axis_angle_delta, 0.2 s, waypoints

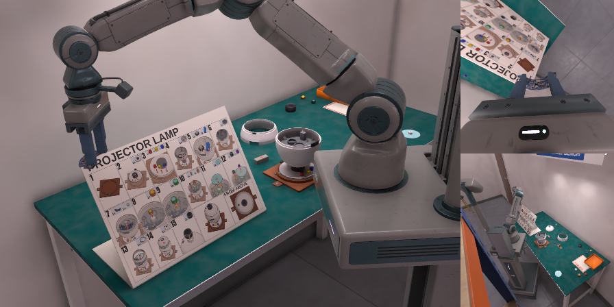R 654 72 308, 0 1 -100, 18 98 1, 43. Base. Camera 363 983 790, 1 -88 -48, -100 1 -5

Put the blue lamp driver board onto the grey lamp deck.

position: -0.1 -0.1 0.7; rotation: -0.01 0.01 -1.00 0.5; gripper: 5.3
base: 0.0 0.0 0.0
